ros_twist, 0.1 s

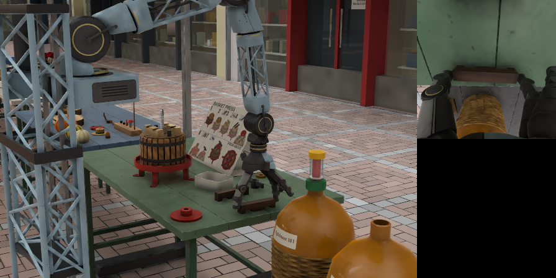R 626 -134 41, -1 0 -100, 99 -14 -1, 142, tips 0 -86 178, 30 122 159, 0 79 181, -30 122 159. Camera -624 -1579 707, 57 79 -23, 81 -58 -1

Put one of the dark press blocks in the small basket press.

twist: {linear: {x: 0.002, y: 0.003, z: -0.015}, angular: {x: 0.00, y: 0.00, z: 0.00}}
gripper: {position: 0.132}
thumb: {thumb_x: 0.000, thumb_y: 0.074, thumb_z: 0.022}
index: {index_x: 0.000, index_y: -0.038, index_z: 0.026}
middle: {middle_x: 0.000, middle_y: -0.121, middle_z: 0.027}
ring: {ring_x: 0.000, ring_y: -0.041, ring_z: 0.029}
